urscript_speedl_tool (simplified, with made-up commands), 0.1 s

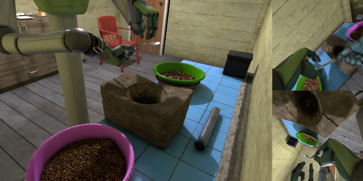R -11 188 673, 74 -22 64, 6 96 26, 0, tips 15 41 123, 17 52 125, 6 45 63, -10 43 56, -22 42 51. L 43 141 725, 5 100 -7, -68 8 73, 23, tips 15 -28 125, 23 -66 126, 6 -66 125, -10 -40 66, -21 -39 59. Camera 448, 2 48 87, 100 -4 0

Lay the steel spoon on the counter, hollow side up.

right: speedl(in_tool([-0.006, -0.008, -0.006, -0.08, 0.02, 0.02]), a=5)
right: rq_move(254)
right: set_thumb([0.000, 0.000, 0.000])
right: set_index([0.000, 0.000, 0.000])
right: set_middle([0.000, 0.000, 0.000])
right: set_ring([0.000, 0.000, 0.000])
right: set_little([0.000, 0.000, 0.000])
left: speedl(in_tool([0.000, 0.004, 0.050, 0.00, 0.00, 0.00]), a=5)
left: rq_move(193)
left: set_thumb([0.000, 0.000, 0.000])
left: set_index([0.000, 0.000, 0.000])
left: set_middle([0.000, 0.000, 0.000])
left: set_ring([0.000, 0.000, 0.000])
left: set_little([0.000, 0.000, 0.000])
